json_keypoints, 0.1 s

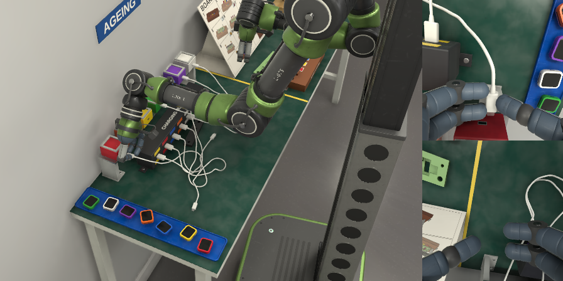R 337 -290 157, 8 1 -100, -15 99 0, 22, tips 0 -20 130, 12 19 131, -12 19 131. L 560 203 103, 5 6 -100, 10 99 7, 7, tips 0 12 129, 12 -12 131, -12 -12 131. Base. Camera 36 1174 1292, 19 -67 -72, -96 -27 0
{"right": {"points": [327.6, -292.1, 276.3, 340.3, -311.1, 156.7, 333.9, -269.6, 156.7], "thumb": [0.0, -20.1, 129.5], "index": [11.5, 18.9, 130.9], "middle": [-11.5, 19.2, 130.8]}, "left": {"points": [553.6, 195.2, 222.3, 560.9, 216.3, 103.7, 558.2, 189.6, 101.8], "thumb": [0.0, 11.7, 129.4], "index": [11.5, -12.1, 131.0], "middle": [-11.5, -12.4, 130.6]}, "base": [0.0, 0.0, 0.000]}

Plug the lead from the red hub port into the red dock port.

{"right": {"points": [327.8, -292.0, 276.2, 340.4, -310.8, 156.6, 334.1, -269.7, 156.7], "thumb": [0.0, -20.3, 129.6], "index": [11.5, 19.0, 130.8], "middle": [-11.5, 19.6, 131.0]}, "left": {"points": [562.2, 189.6, 221.6, 563.3, 208.7, 102.7, 558.6, 189.3, 101.3], "thumb": [0.0, 7.9, 127.5], "index": [11.5, -8.0, 129.2], "middle": [-11.5, -8.6, 128.7]}, "base": [0.1, 0.0, 0.000]}
